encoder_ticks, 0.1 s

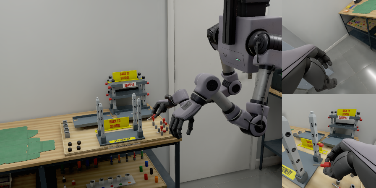R joints -25 5 105 -47 -53 118, 366 -390 983, 58 -2 -82, 11 -99 10, 10, tips 15 35 125, 22 62 125, 5 57 126, -12 43 56, -28 40 51. L joints 13 12 127 11 -102 7, 480 310 1185, 0 1 -100, -100 0 0, 38, tips 15 -21 124, 23 -73 125, 5 -73 125, -13 -74 122, -34 -74 109. Torso joints 661. Base. Camera 947 1412 1738, -25 -92 -31, -96 28 -4
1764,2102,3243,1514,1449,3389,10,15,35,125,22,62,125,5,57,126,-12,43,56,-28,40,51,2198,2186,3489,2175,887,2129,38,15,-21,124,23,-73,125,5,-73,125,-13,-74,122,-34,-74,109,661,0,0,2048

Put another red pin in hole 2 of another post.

1766,2088,3212,1460,1503,3522,0,16,49,120,21,55,123,5,50,123,-12,42,56,-27,40,51,2198,2186,3488,2175,887,2129,38,15,-20,124,23,-73,125,5,-73,125,-14,-74,122,-34,-74,109,661,0,0,2048
